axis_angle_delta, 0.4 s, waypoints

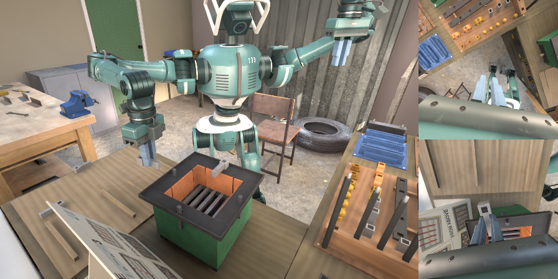R 474 -361 234, 0 -1 -100, -78 63 -1, 11. L 380 248 451, -1 1 -100, -1 -100 -1, 13. Base. Camera 1016 -297 574, -86 17 -48, 20 98 -2

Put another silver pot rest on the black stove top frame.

right position: 2.2 8.4 -0.3; rotation: 0.06 0.00 -1.00 4.9; gripper: 0.0
left position: 0.0 0.0 0.0
base: 0.0 0.0 0.0
